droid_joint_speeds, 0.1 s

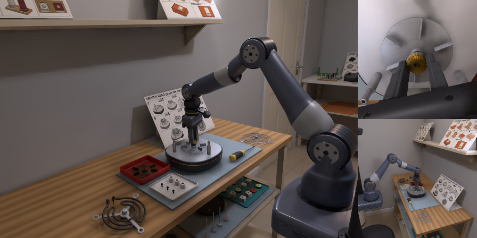R joints -1 48 66 0 66 167, 608 5 116, 1 0 -100, -24 97 0, 28. Torso joints 539. Base. Camera -108 803 571, 67 -67 -31, -72 -70 -5

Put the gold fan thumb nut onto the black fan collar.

[0.00, 0.01, -0.01, -0.01, 0.00, 0.00, 0.64, -0.001, 0.000, 0.000, 0.00]
